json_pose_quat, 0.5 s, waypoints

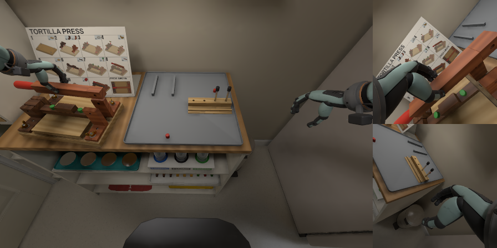R 428 -337 177, 0 0 -100, 94 34 0, 42, tips 13 12 104, 20 67 106, 6 67 105. L 547 439 186, 0 -1 -100, -99 12 0, 24, tips 12 -21 104, 20 -58 105, 4 -58 105. Base. Camera 140 1 508, 61 1 -79, 1 -100 0
{"right": {"position": [0.428, -0.337, 0.177], "rotation": [0.001, 0.574, 0.819, 0.001], "gripper": 0.042, "thumb": [0.013, 0.012, 0.104], "index": [0.020, 0.067, 0.106], "middle": [0.006, 0.067, 0.105]}, "left": {"position": [0.547, 0.439, 0.186], "rotation": [0.003, 0.664, -0.748, 0.003], "gripper": 0.024, "thumb": [0.012, -0.021, 0.104], "index": [0.020, -0.058, 0.105], "middle": [0.004, -0.058, 0.105]}, "base": [0.000, 0.000, 0.000]}

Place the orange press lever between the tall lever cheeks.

{"right": {"gripper": 0.043, "thumb": [0.013, 0.011, 0.104]}, "left": {"position": [0.546, 0.479, 0.163], "rotation": [0.001, 0.661, -0.751, 0.000], "gripper": 0.009, "thumb": [0.014, -0.049, 0.093], "index": [0.018, -0.042, 0.100], "middle": [0.004, -0.044, 0.099]}}
